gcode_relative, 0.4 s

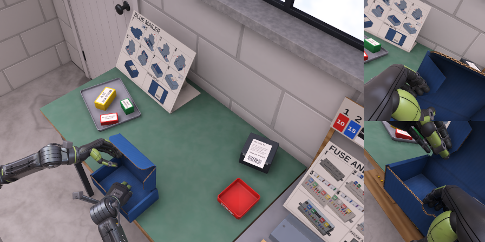R 437 46 868, -5 23 -97, 90 43 6, 76, tips 15 2 125, 21 92 126, 4 93 125, -13 92 121, -28 94 108. L 520 117 975, 43 -76 -48, -87 -49 0, 30, tips 15 -24 124, 21 -67 125, 4 -70 125, -12 -70 122, -27 -73 109. Base. Camera 236 -541 2012, 43 47 -77, 74 -67 0

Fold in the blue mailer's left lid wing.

T1 G91 G1 X-0.2 Y-0.5 Z0.1 A0.0 B0.0 C0.0 S75.8
T2 G91 G1 X15.0 Y-9.0 Z-1.8 A-0.2 B-0.3 C8.6 S31.2
T2 M100 (index) 0.0 -1.5 -0.2
